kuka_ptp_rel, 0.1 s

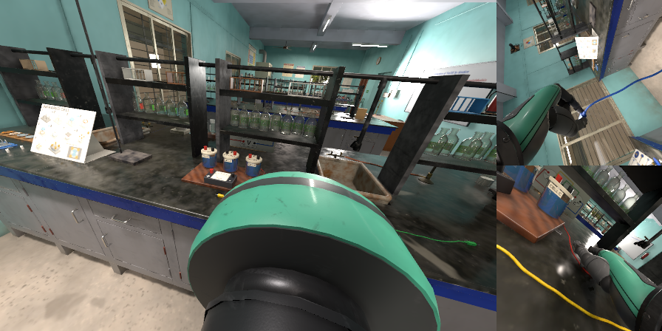R joints -12 -5 82 115 2 -47 16, 37 -718 -15, 1 -42 -91, 1 -91 42, 0, tips 64 96 80, 23 80 105, 5 84 111, -14 78 105, -31 69 91. L joints 87 31 -37 104 45 -81 -45, 586 129 490, 88 32 -34, -34 94 0, 1, tips 15 -35 124, 16 -58 125, 7 -45 64, -10 -42 57, -22 -42 52. Torso joints 288. Base. Head -75 26. Camera 61 -88 492, 20 -87 -45, -96 -26 8

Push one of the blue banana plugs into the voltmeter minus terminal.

R: SET_middle({middle_x 1.6, middle_y 0.0, middle_z -0.8})
L: GRIP(0.0)
